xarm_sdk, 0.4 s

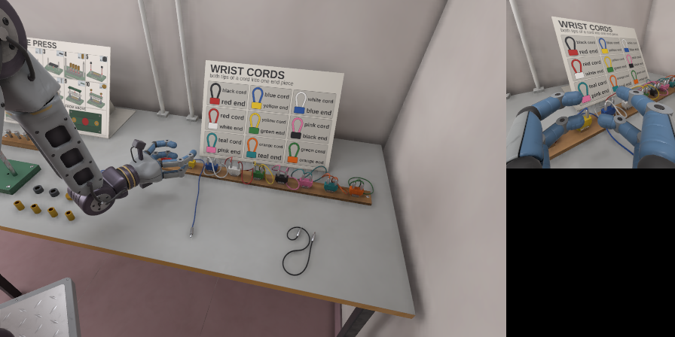R 749 386 100, 93 35 -12, 36 -93 2, 47, tips 18 -18 131, 18 46 147, -18 17 130, -18 -17 130. Camera 601 -259 622, 38 63 -67, 87 -49 3
arm.set_servo_cartesian([748.8, 385.6, 99.7, 172.4, -83.2, 28.4])
arm.set_gripper_position(319)
arm.move_thumb(18.3, -17.7, 130.8)
arm.move_index(18.4, 45.6, 146.5)
arm.move_middle(-18.4, 17.3, 130.5)
arm.move_ring(-18.4, -17.0, 130.5)

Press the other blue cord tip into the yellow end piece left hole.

arm.set_servo_cartesian([745.9, 345.6, 144.6, 177.8, -66.5, 29.1])
arm.set_gripper_position(289)
arm.move_thumb(18.3, -17.6, 130.8)
arm.move_index(18.4, 40.9, 142.3)
arm.move_middle(-18.4, 17.2, 130.6)
arm.move_ring(-18.4, -16.8, 130.5)
